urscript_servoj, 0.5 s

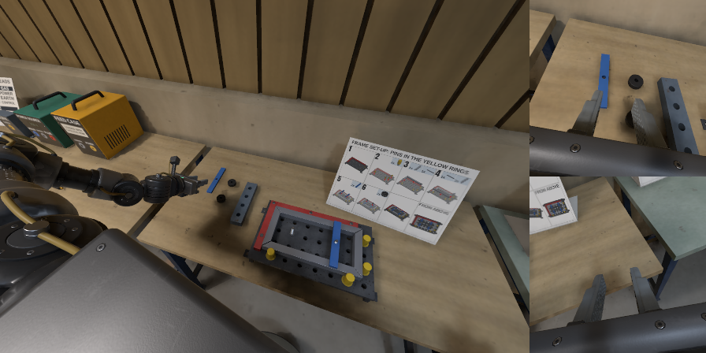R joints 63 100 -123 132 25 -29 -108, 365 -500 184, 79 0 -61, 0 -100 0, 34. L joints 61 86 -113 114 18 -32 -93, 471 541 141, 80 9 -59, 11 -99 0, 40. Torso joints 830. Base. Camera 120 40 728, 61 35 -72, 50 -87 0
servoj([1.0922, 1.7539, -2.1389, 2.3091, 0.4332, -0.5048, -1.8930]) # right
rq_move(177) # right
servoj([1.0692, 1.4985, -1.9788, 1.9815, 0.3144, -0.5555, -1.6179]) # left
rq_move(163) # left
set_torso([0.830])
set_base([0.000, 0.000, 0.0000])

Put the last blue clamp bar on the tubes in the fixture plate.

servoj([1.0930, 1.7564, -2.1371, 2.3106, 0.4302, -0.5043, -1.8922]) # right
servoj([1.1037, 1.2158, -1.9904, 1.5441, 0.2402, -0.5181, -1.3686]) # left
set_torso([0.829])
set_base([0.000, 0.000, -0.0001])
